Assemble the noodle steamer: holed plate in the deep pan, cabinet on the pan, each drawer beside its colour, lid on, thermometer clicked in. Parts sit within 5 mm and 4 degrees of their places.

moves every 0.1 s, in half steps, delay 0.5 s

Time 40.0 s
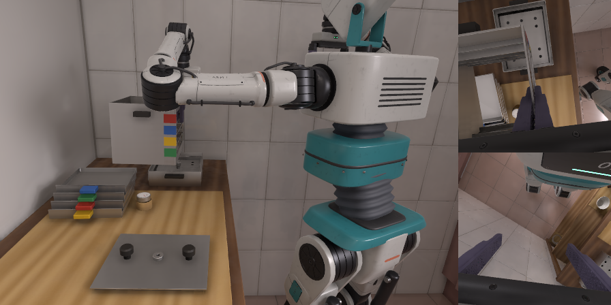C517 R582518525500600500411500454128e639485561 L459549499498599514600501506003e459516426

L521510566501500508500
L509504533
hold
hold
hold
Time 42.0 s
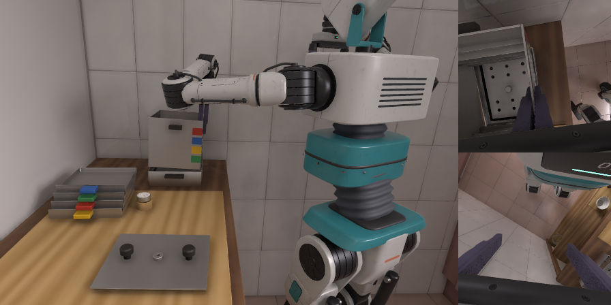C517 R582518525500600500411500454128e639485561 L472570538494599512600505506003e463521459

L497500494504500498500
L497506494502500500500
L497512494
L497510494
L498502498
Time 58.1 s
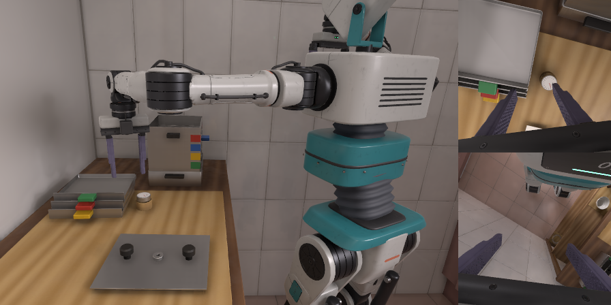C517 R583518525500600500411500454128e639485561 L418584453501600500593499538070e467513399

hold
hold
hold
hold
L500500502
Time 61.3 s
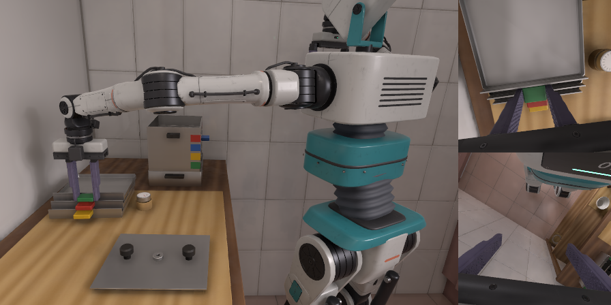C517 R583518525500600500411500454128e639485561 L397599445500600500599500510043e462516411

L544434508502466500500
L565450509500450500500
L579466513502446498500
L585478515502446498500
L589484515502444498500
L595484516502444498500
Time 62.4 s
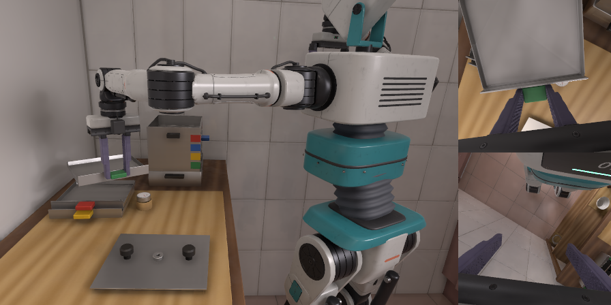C517 R583518525500600500411500454128e639485561 L424581449499600499573501568043e471512391

L610440531502456496500
L607434535502462498500
L603430539500466498500
L601428541500472498500
L601428544500476498500
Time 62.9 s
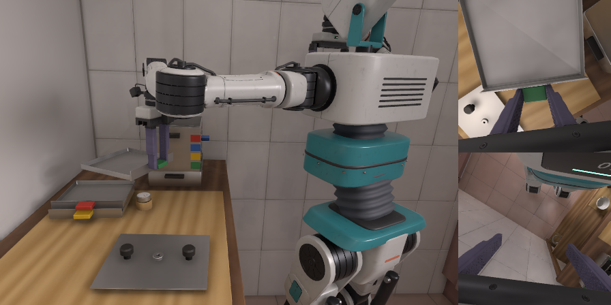C517 R583518525500600500411500454128e639485561 L453571456499600500529501596043e476513385

L602432549500480498500
L604438555500486498500e454472619
L605448561500492498500e463460633
L607462569500496498500e476454645
L608480575e494444644
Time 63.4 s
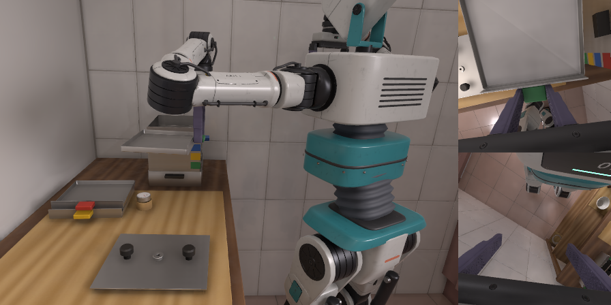C517 R583518525500600500411500454128e639485561 L481553466499600500498500600043e468511397

L606498579500504498500e513432632
L600518583500506498500e526444627
L589538586500506498500e532472625
L577558587500508498500e536496617
L563576586502508500500e536516603
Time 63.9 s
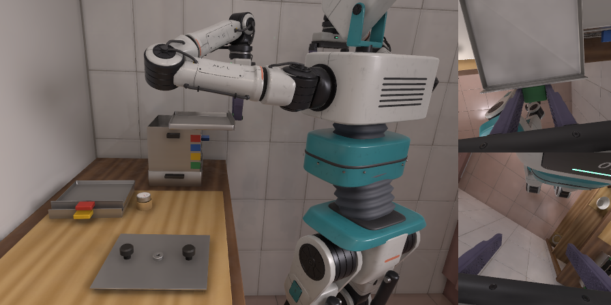C517 R583518525500600500411500454128e639485561 L509541483499600500490500599043e460500433

L545588584502506500500
L525594584502506498500
L507600583502506498500
L489600579500506500500
L474598576500504502500e515562531
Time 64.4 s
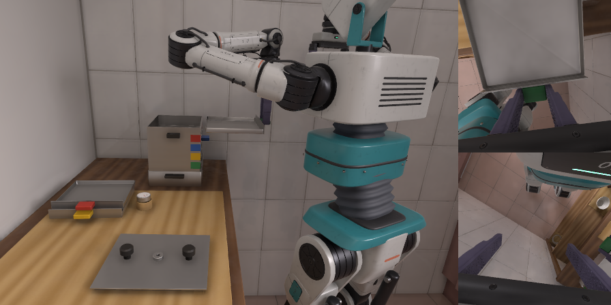C517 R583518525500600500411500454128e639485561 L531554505500600499496501600043e468495465

L466586567502504502500
L467568553
L477544534502502502500
L491518515
L498504504
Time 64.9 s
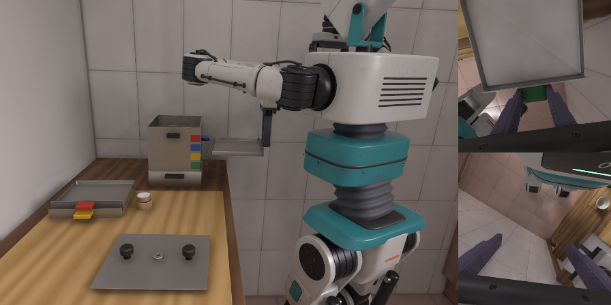C517 R583518525500600500411500454128e639485561 L531580526501600499501501600043e473509478

hold
hold
hold
L482498501500498504500
L464498499
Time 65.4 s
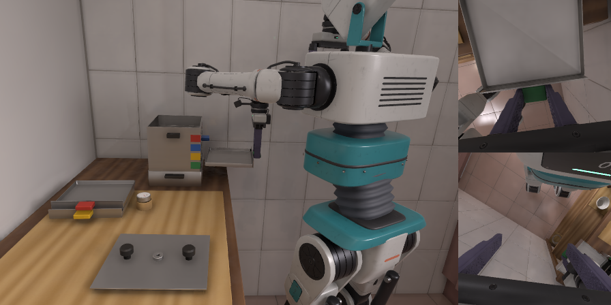C517 R583518525500600500411500454128e639485561 L526590534500600500502500600043e474515480

L465498491500498504500
L473498486
L474498494500498502500
L470498502498494502500
L459500509498490502500
L447502514500486502500
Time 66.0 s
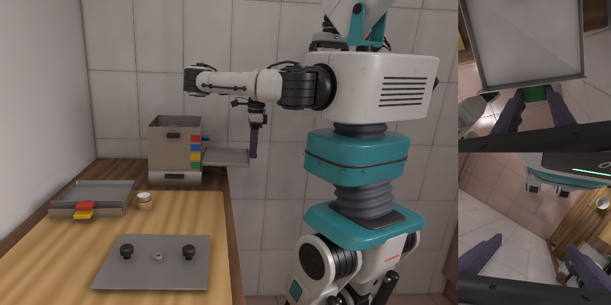C517 R583518525500600500411500454128e639485561 L521590533499600500501500600043e472515477

L433502512500486502500
L421502509500490502500
L413502503
L412502497500498502500
L418502495
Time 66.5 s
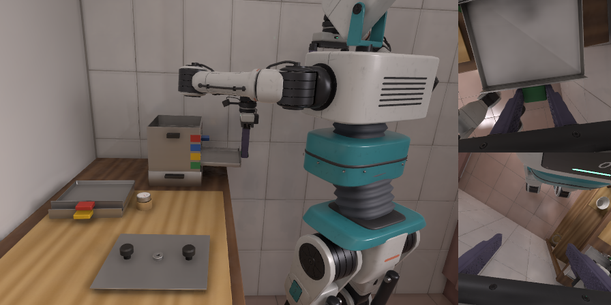C517 R583518525500600500411500454128e639485561 L511590535499600500497500600043e470515473

L430502496
L458502499
hold
L500498500
hold
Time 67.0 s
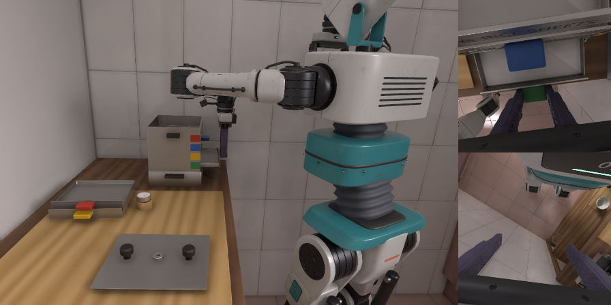C517 R583518525500600500411500454128e639485561 L489591535499600500493500600043e465515464

L500498500500500500519
hold
hold
hold
hold
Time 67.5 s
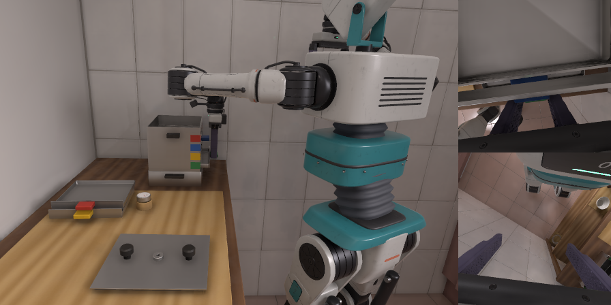C517 R583518525500600500411500454128e639485561 L483592535499600500493500600043e465516463

hold
L498502500500500502500
L492500497500500506500
L482498495499502512500
L468500493499502516500
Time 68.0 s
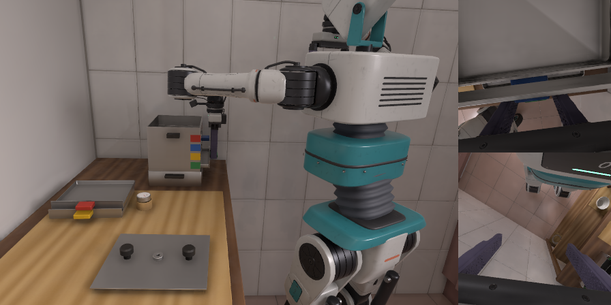C517 R583518525500600500411500454128e639485561 L483591535499600500493500600062e465516463

L458502495499502518500e500488502
L464500497499500514500
L476498498499500510500
L486500499500500506500
L494502500
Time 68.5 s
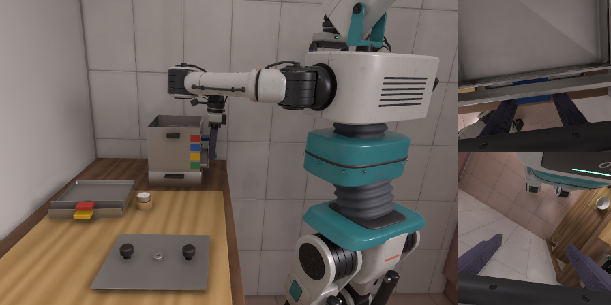C517 R583518525500600500411500454128e639485561 L480591534491600500494500600062e465515463

hold
hold
L530500500500500500508
L562496497500502500500
L577492470500518498500
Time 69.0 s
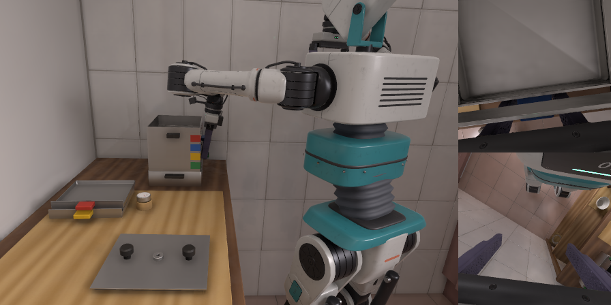C517 R583518525500600500411500454128e639485561 L474591533483599499494500600062e465513463

L566490435500532496500
L532490402499540494500
L500490384499544494500
L474492379499544494500
L458492380497542494500
L441494387496540496500
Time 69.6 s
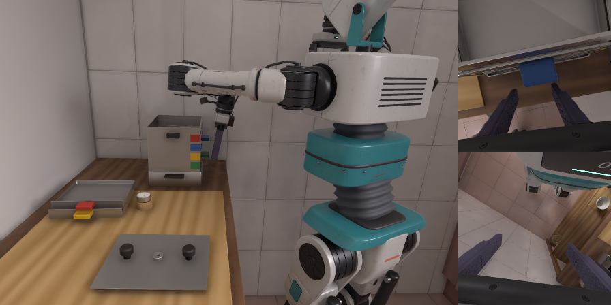C517 R583518525500600500411500454128e639485561 L488590527484599501506500600070e464513460

L429496394496538496500
L418500403494536496500
L409500412496536498500
L400502419496534498500
L396502423496534498500
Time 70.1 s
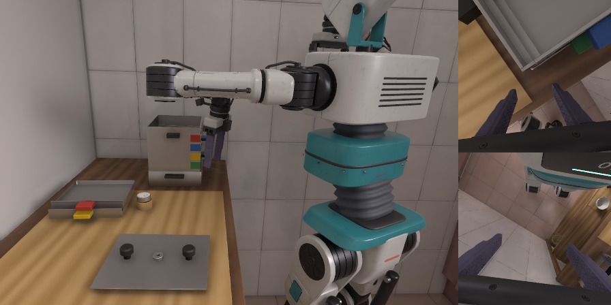C517 R583518525500600500411500454128e639485561 L480588495490599506545499589070e459513422

Re500500500 L394502429496534498500e526508456
L393504433496534500500e516510473
L391506437496534500500
L389506439496534500500
L387508440496534500500
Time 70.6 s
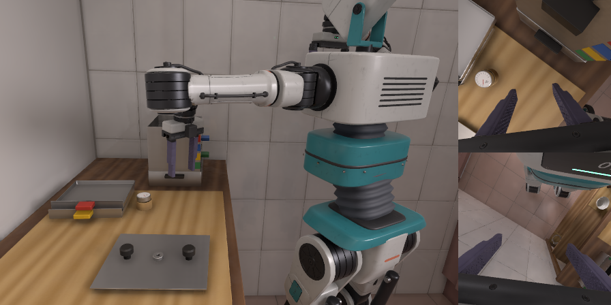C517 R583518525500600500411500454128e639485561 L455588471495600506571499570070e469514394

L386510442496536500500
L388514445494538501500
L392518449494540501500
L411518458496536502500
L434516470496530502500
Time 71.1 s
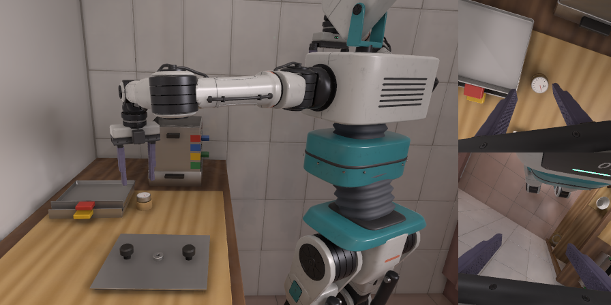C517 R583518525500600500411500454128e639485561 L425589454499600504590499545070e471514392

L465510485
L488504499498506504500
hold
hold
hold
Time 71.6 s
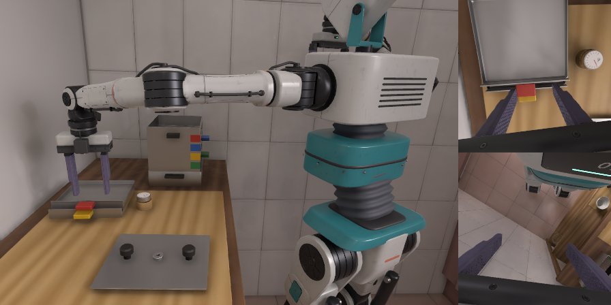C517 R583518525500600500411500454128e639485561 L401593441501600501599499516070e465514402

hold
hold
hold
hold
L498522500
L496542500
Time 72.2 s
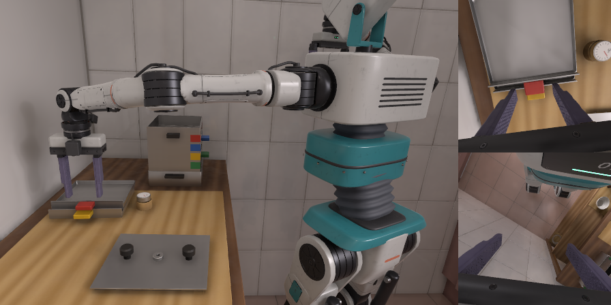C517 R583518525500600500411500454128e639485561 L398594440500600500599500511070e464515406

L498544500
L498532498
L500518500
L500506500
hold
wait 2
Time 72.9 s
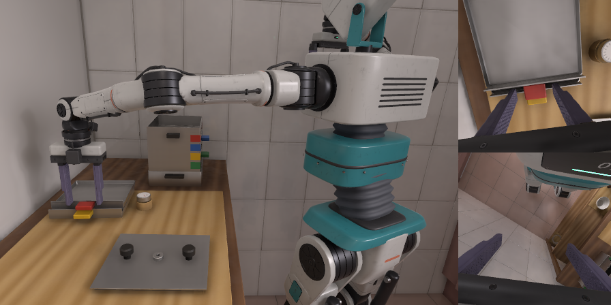C517 R583518525500600500411500454128e639485561 L397602440500600500599500511070e463516408

hold
hold
L500498498
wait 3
L500500500500500500460
L500500500500500500460
L500500500500500500460
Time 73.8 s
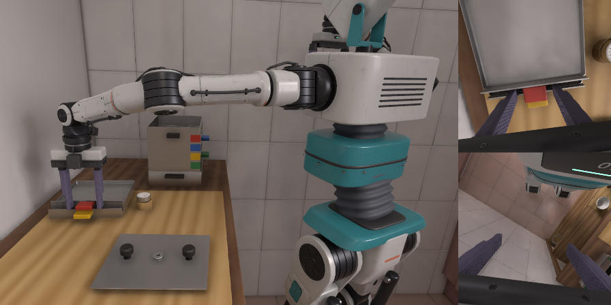C517 R583518525500600500411500454128e639485561 L397603440500600500599500511070e463516408

hold
L500500500500500500460
L500500500500500500460
L500500500500500500490
L500500500500500500490
L500484500500500500490
L500454500
L512430505502488500500
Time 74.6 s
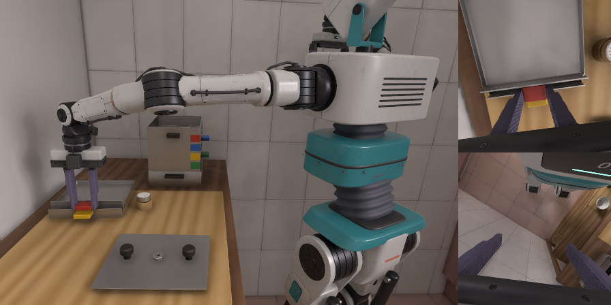C517 R583518525500600500411500454128e639485561 L397603440500600500599500511043e463516408

L537426511502468500500
L559438515502454500500
L573454518502448498500
Re500498500 L583468519502446498500e526508450
L591476522502444498500
L596480524502444498500
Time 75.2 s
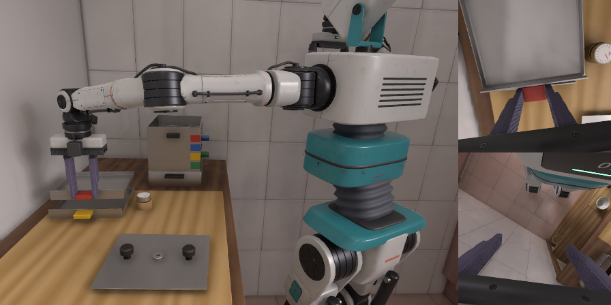C517 R583518525500600500411500454128e639485561 L399593440500600499598501518043e464515405

L600482522502446496500
L604478527502446498500
L610476527502446498500
L614470532502446498500e513508485
L616464534502448496500e504506496
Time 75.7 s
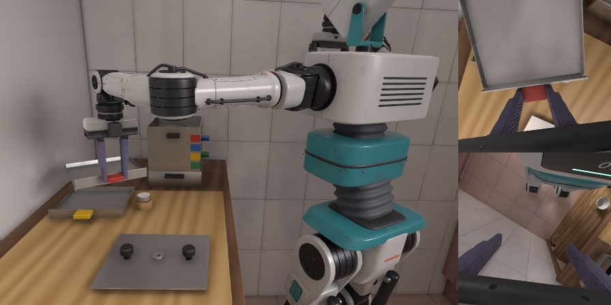C517 R583518525500600500411500454128e639485561 L424582446499600499574501568043e472515389

L613456538500452498500e493502507
L611448539500458498500e482498523
L609442541500464498500
L605438541502468498500
L603434543502472498500
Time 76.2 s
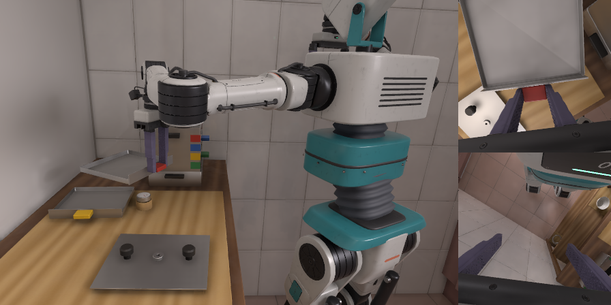C517 R583518525500600500411500454128e639485561 L453574454499600500531500595043e477517383

L603432545500478496500
L602434547500484496500
L602438551500490498500
L604448557e471438632
L607460565e488428642
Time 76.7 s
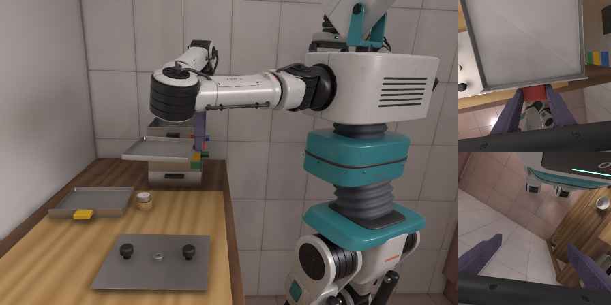C517 R583518525500600500411500454128e639485561 L482558465499600500496500600043e469514394

L604480573498506498500e504434647
L600502581498512498500e518450648
L587526588500514498500e527472637
L570548594500514498500
L548560600500512498500
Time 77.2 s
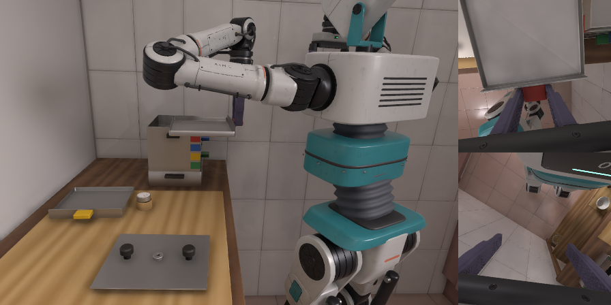C517 R583518525500600500411500454128e639485561 L509544479499600500487500599043e460499427

L527566607502510498500
L509560613502508498500
L492548616
L483536605
L481524585
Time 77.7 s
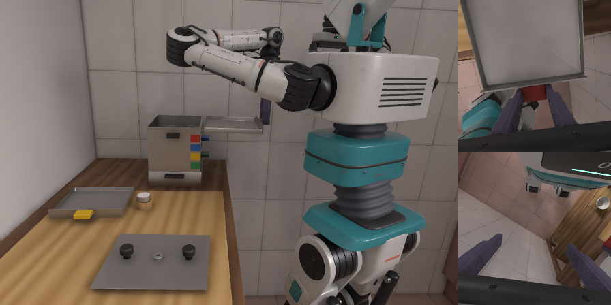C517 R583518525500600500411500454128e639485561 L529552503500600499499501600043e467493462

L485512555502502502500
L494506524
hold
hold
hold
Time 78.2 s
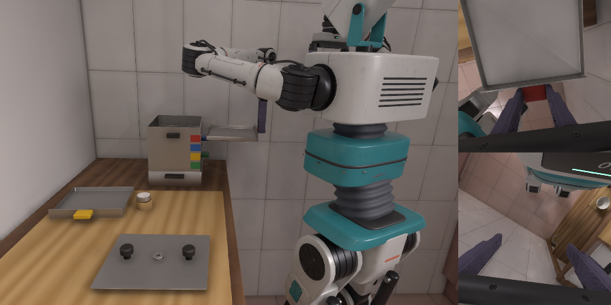C517 R583518525500600500411500454128e639485561 L527564530501600499502501600043e474500477

hold
L486498503500498502500
L470498503502498504500
L468498495
L477498488500500504500
L477498492500498504500
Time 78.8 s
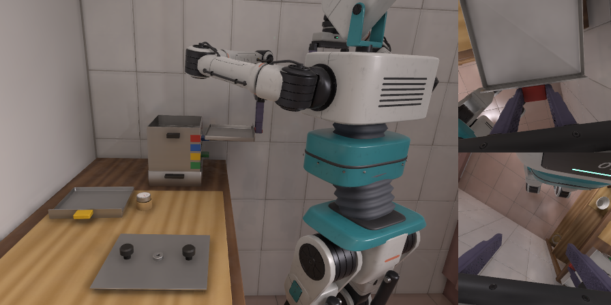C517 R583518525500600500411500454128e639485561 L527565533500600500503500600043e475501478

L472498502498494502500
L459500509498490502500
L445502513500486502500
L433502514500486502500
L421502509500490502500e484500473
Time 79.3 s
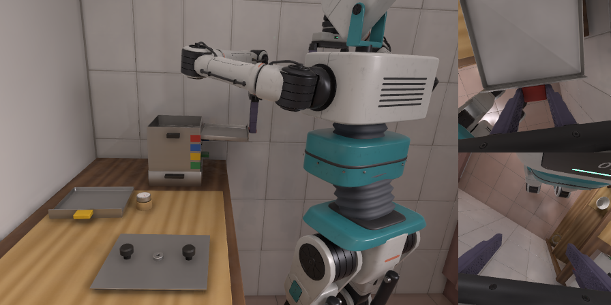C517 R583518525500600500411500454128e639485561 L519564532498600501503499600043e472501474

L407504502500494502500e481500464
L400504496
L402502494
L410502495
L428500496
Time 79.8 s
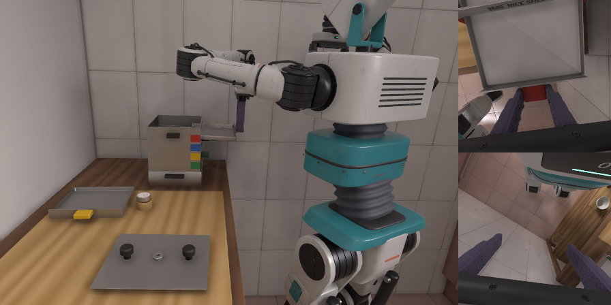C517 R583518525500600500411500454128e639485561 L504565535499600500494500600043e469502469

L450500496
L470498498
L484498499
hold
hold
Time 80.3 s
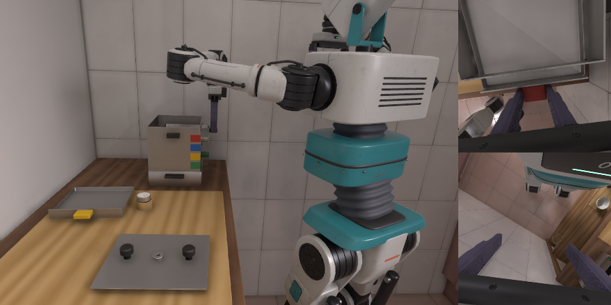C517 R583518525500600500411500454128e639485561 L479566534499600500493500600043e464504461

L498500500500500500527
hold
hold
hold
L508500501
L536500503
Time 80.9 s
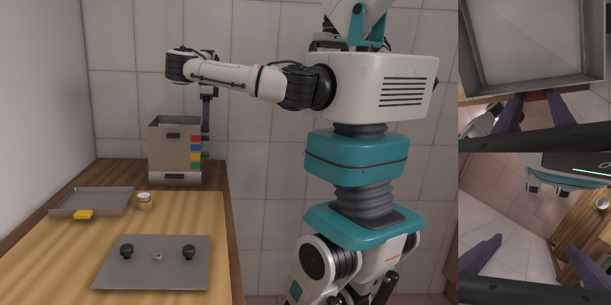C517 R583518525500600500411500454128e639485561 L475566534499600500493500600043e464504460

L564498497500504500500
L571502464500520500500
L560508425500536500500
L529514392498544498500
L496518375498546498500e475510386
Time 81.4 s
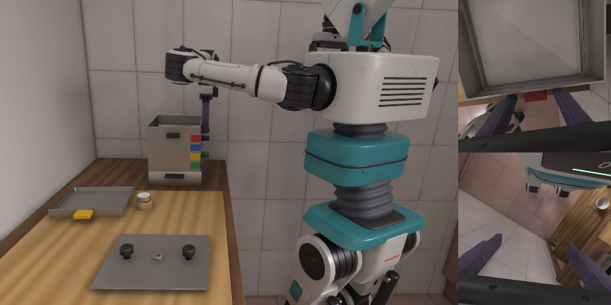C517 R583518525500600500411500454128e639485561 L476566534499600500493500600070e464504460

L470520373498544498500
L452522378498542498500
L435524384498540498500
L423526393498538500500
L412526402498536500500
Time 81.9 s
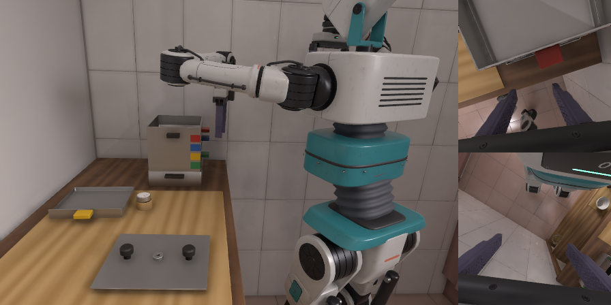C517 R583518525500600500411500454128e639485561 L490568516498600501520500598070e460506443

L405526410498534500500
L400528417498534500500
L398528423498534502500
L394528425498532502500
L392528429498532502500
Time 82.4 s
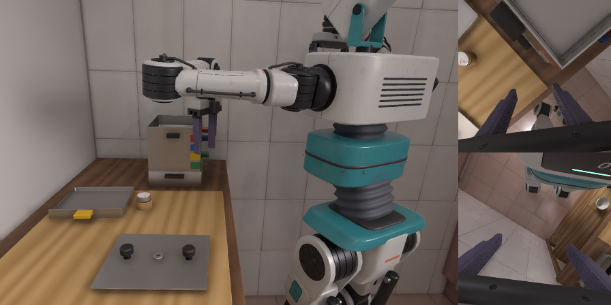C517 R583518525500600500411500454128e639485561 L473574485500600501556499583070e463512407

L391530431500534502500
Re500498500 L391530433500534502500e504506494
L389532435500534502500e495506508
L389534439500536502500e486502521
L391538439498538502500
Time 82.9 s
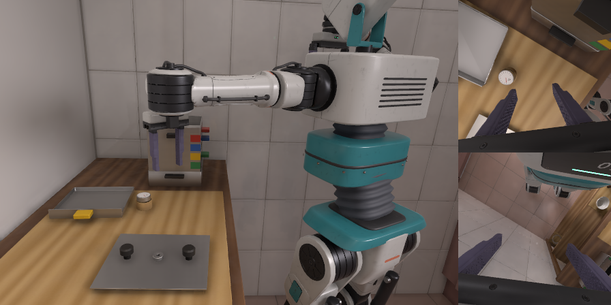C517 R583518525500600500411500454128e639485561 L445582463500600500578499562070e471514392

L396538443498538502500
L415536457500534502500
L438530471500528502500
L465516485500516504500
hold
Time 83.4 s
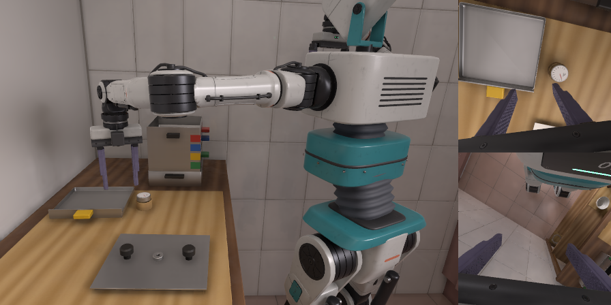C517 R583518525500600500411500454128e639485561 L415591444501600500594499534070e469514395

hold
hold
L500500502500500500500
hold
L498512500
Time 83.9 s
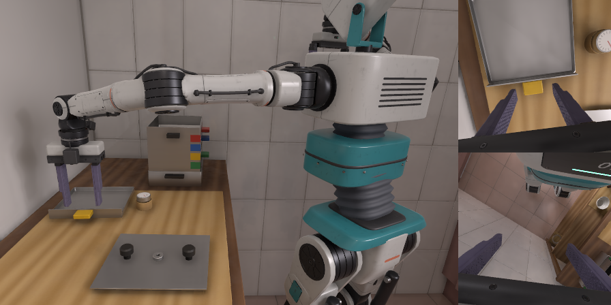C517 R583518525500600500411500454128e639485561 L399598435501600500599499511070e465515403

L496532500
L496542502
L498538500
L500526500
hold
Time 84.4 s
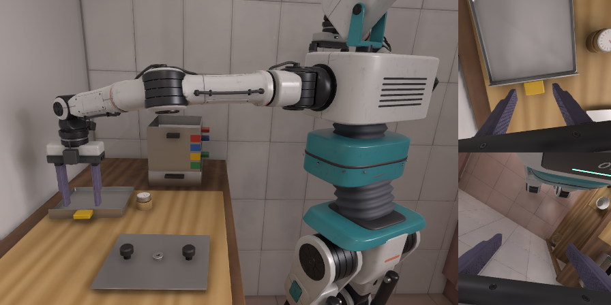C517 R583518525500600500411500454128e639485561 L398599435500600500599500511070e464515403

hold
hold
L500500500500500500460
L500500500500500500460
L500500500500500500460
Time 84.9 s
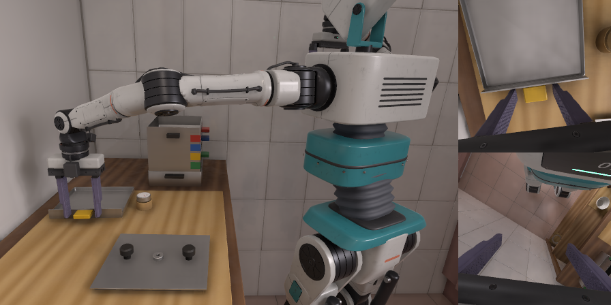C517 R583518525500600500411500454128e639485561 L398607435500600500599500511070e463516407

L500500500500500500460
L498500500500500500460
L500500500500500500490
L500482500500500500490
L500452500500500500490
L512426503500488500500
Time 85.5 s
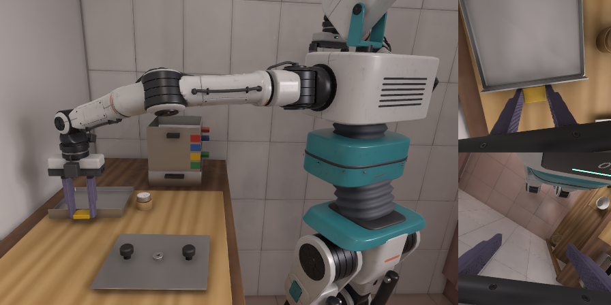C517 R583518525500600500411500454128e639485561 L398607435500600500599500511043e463516407

L531416509502468500500
L551426514502452500500
L567446520502446498500
L580466523502446498500e530506452
L592480528502444498500e532510454
